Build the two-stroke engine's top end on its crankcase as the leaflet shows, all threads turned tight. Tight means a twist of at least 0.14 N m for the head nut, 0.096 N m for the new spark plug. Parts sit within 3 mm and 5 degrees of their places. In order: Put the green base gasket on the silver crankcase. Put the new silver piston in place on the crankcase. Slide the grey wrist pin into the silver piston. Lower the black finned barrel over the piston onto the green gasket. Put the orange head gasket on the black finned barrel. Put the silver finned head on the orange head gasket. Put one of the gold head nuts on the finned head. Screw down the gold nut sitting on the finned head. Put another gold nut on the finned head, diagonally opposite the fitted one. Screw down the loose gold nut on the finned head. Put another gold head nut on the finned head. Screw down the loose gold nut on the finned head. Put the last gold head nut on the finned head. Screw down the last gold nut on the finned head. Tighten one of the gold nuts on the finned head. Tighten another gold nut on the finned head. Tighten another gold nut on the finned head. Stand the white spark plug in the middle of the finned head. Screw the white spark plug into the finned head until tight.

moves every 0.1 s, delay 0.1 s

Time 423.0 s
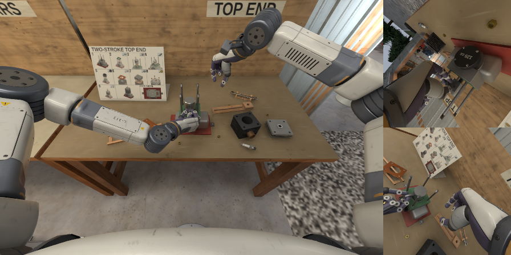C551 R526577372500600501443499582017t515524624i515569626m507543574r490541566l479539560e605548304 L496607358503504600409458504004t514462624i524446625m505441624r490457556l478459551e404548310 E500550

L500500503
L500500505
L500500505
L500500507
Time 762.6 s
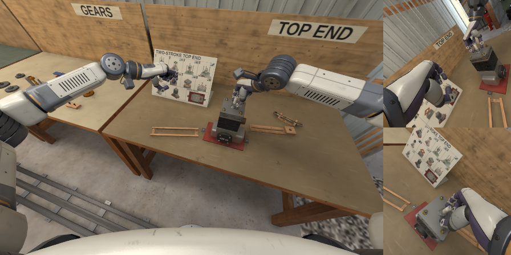C551 R546599365484599496480501598020t515523624i515572626m506543574r490540565l479539559e622554288 L478586377545587522423550461010t518471606i518435608m506456574r490460566l479461559e385561296 E500550

R499499503501457501500
R499500502501456501500
R499500501500453500500e481519520
R498500501500449500500
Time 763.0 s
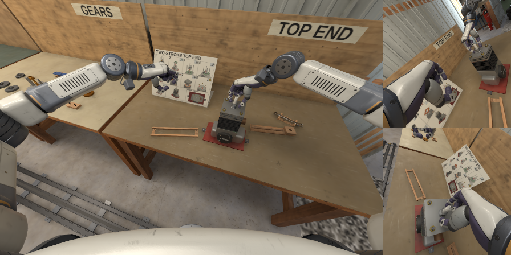C551 R547599365488599488433501575020t515522624i515572626m506543574r490540566l479539560e621556290 L478587377545587522423550461010t518471606i518435608m506456574r490460566l479461559e385561296 E500550

R497501501500444501500
R497500501500442501500t500502500i500496499
R497500500500456500500t500505500i500494499
R499499499500479500500
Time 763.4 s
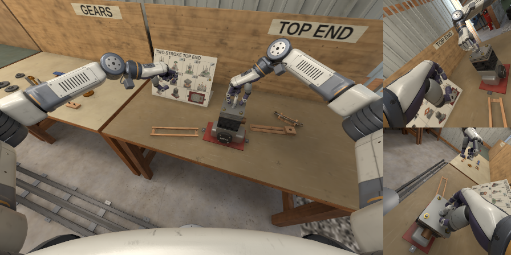C551 R546598365498598482400500508019t515523624i516571626m506543574r490540566l479539560e606561303 L478586377545587522422550461010t518471606i518435608m506456574r490460566l479461559e385561296 E500550

R501499499t500504500
Rt500504500i500497500
Rt500504500
Rt500504500i499500500
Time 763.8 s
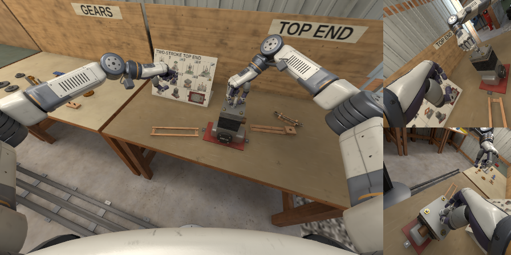C551 R546598365501598482401499489011t515528624i516566625m506543574r490540566l479539560e601561307 L478586377545587522423550461010t518471606i518435608m506456574r490460566l479461559e385561296 E500550

Rt500504500i500502500
Rt500504500
Rt500504499i500496499
Rt501509497i501488498m500500498r500500498l500500498
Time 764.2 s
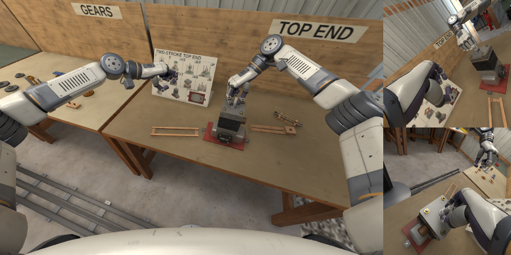C551 R546598365502598482401500489009t515532625i516567625m506543574r490540566l479539560e601561306 L478586377545587522423550461010t518471606i518435608m506456574r490460566l479461559e385561296 E500550

Rt501514495i502484496m500500497r500500497l501500497
Rt501512496i502486496m500500497
Rt501514496i502486496m500500497r500500497l501501497
Rt501515495m500500497r500500497
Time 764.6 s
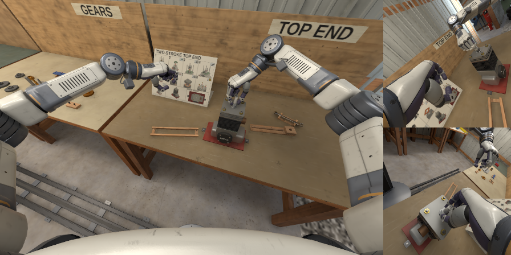C551 R546598365502598482401500489006t515533624i516564625m506543571r490540563l479539557e601561306 L478586377545587522423550461010t518471606i518435608m506456574r490460566l479461559e385561296 E500550

Rm500500497l500500498
Ri502485495m500500497r500500497l500500498
Rt502515495m500500497l500500498
Rt502520493i502480493m500500497r500501497l500501498
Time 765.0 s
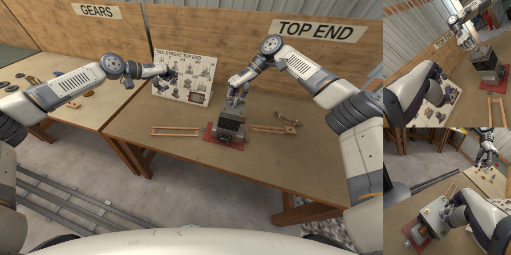C551 R546598365502598482401500490005t515533624i516564625m506543568r491540560l479540554e601561306 L478586377545587522423550461010t518471606i518435608m506456574r490460566l479461559e385561296 E500550

Rt503524491i504477491m500500497l500501498
R500500500500506500500i504477491m500501498r499501498
R501500501500524499500t503524490i504476491r499501499l500501499
R502500500500542499500m500501499l500501499e538500471
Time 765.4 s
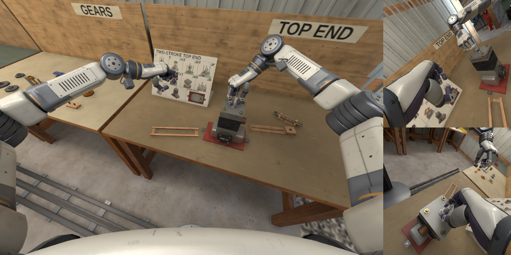C551 R546598365501598482400500496005t515534624i517563625m506544564r490541557l479541552e604561304 L478586377545587522423550461010t518471606i518435608m506456574r490460566l479461559e385561296 E500550

R503500499501550500500
R502500499501551501500m500501499r500502499
R501500500500549501500
R501500500500546500500
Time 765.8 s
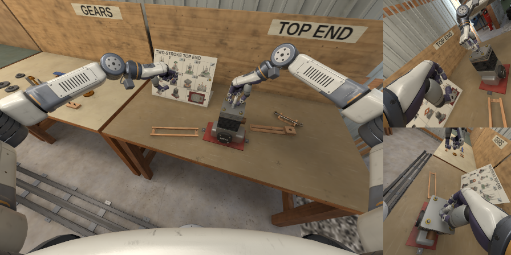C551 R546598365490599486420500561005t515534624i519564625m506545563r490543556l478542551e619560291 L478586377545587522423550461010t518471606i518435608m506456574r490460566l479461559e385561296 E500550

R501500500500545500500
R501501499500545500500
R501501500500547500500t505525490
R501501500500548500500
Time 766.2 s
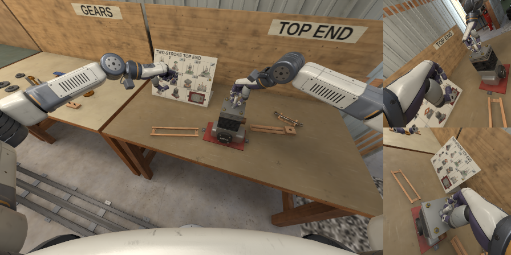C551 R547598365484599495472500596006t515533624i519563625m506545563r490543556l478542551e622557288 L478586377545587522423550461010t518471606i518435608m506456574r490460566l479461559e385561296 E500550

R501500500500546500500
R500500501500538500500
R501500501500533499500
R501500501500531499500t508524491e482497519
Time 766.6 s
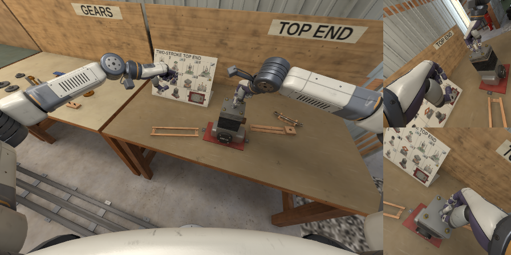C551 R547598365483598505530500595006t513533624i519562625m506545563r490543556l478542551e617558294 L478586377545587522423550461010t518471606i518435608m506456574r490460566l479461559e385561296 E500550

R502500501499531500500
R502500501499531500500t510525490
R502500501499525499500
R502501501500514499500t513525490
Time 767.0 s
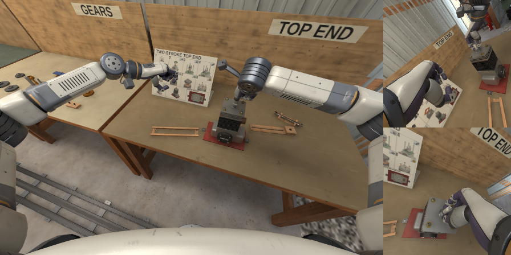C551 R546598364486598512566500575006t511533624i519562625m506545563r490543556l478542551e609557301 L478586377545587522423550461010t518471606i518435608m506456574r490460566l479461559e385561296 E500550

Rt507513497i499488496
Rt501500500i500501500
Rt501498500i500502500
Rt502496500i501504500
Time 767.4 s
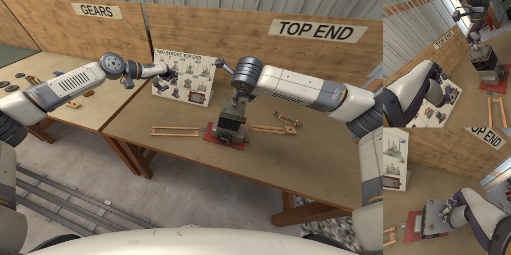C551 R546598365487598513571500571008t509531624i519563625m506545563r490543556l478542551e608557302 L478586377545587522423550461010t518471606i518435608m506456574r490460566l479461559e385561296 E500550

Rt503490500i500510500m500499503r500499502l500499501
Rt505490500i498509500m500499506r500496504l501497503
R499501500499500500500i497505500r500499505l500499504
R499500500t503498500i497501500m500500506r500499503l500499503
